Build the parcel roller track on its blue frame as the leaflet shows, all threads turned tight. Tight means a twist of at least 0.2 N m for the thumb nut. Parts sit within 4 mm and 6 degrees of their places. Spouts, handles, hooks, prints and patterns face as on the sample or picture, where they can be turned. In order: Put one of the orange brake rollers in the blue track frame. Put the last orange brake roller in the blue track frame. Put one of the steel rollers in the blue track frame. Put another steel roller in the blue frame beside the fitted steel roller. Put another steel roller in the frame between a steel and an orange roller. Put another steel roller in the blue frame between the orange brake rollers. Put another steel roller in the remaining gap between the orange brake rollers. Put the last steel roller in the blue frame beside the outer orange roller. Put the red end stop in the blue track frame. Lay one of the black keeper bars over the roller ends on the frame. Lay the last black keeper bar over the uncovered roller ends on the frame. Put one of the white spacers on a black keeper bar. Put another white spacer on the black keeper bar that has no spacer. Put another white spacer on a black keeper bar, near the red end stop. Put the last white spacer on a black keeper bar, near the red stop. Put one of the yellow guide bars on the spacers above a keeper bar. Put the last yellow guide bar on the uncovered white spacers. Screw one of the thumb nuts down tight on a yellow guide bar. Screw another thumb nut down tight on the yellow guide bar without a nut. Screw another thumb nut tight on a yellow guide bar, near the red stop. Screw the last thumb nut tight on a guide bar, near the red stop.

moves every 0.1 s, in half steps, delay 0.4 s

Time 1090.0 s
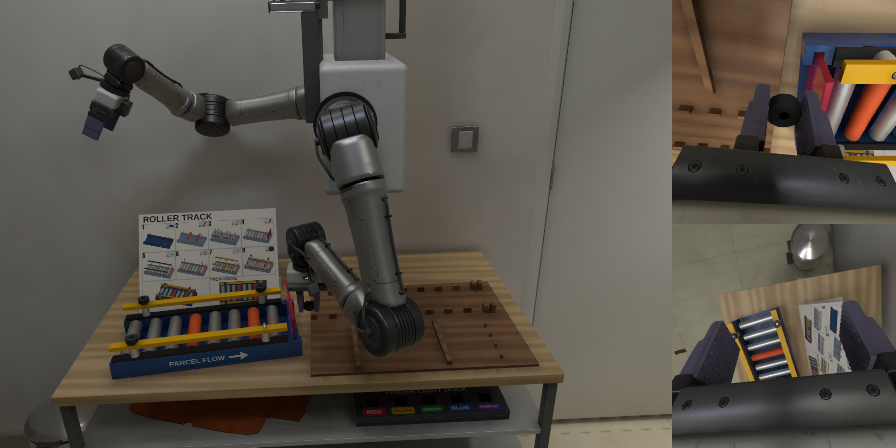C523 R352573583450587498496500600094e410576644 L477676538500600500400500497027e522646471

L472500492501478502500
L491500497501488502500
L498500501500494500500
L498500501
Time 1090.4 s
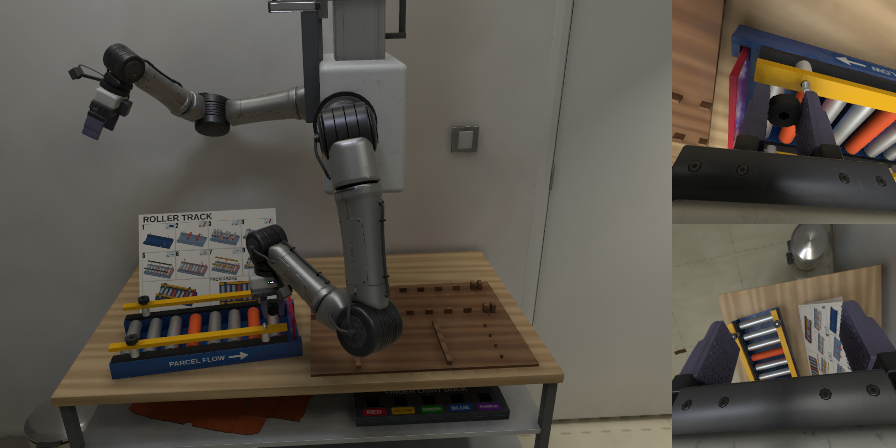C523 R352573583450587498496500600094e410576644 L459675533501600500403501475027e513649477

L500500500498500501500
hold
hold
L499510498
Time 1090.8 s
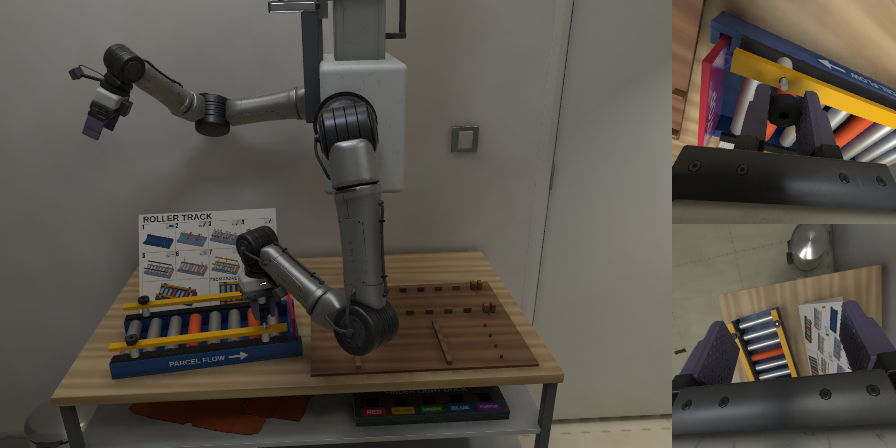C523 R352573583450587498496500600094e410576644 L453675531500600500408500461027e512650479

L499522498
L502528499
L502526499
L500520500
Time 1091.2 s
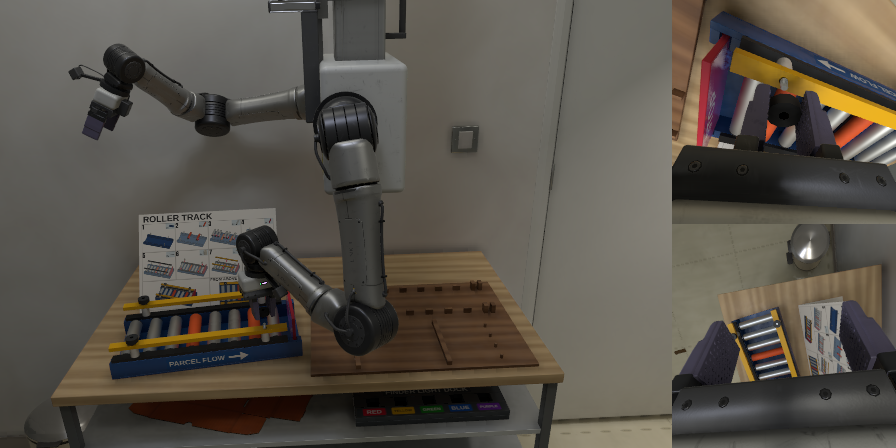C523 R352573583450587498496500600094e410576644 L453675531500600500408500461027e512650479

L500516500
hold
L500502500
L500500500
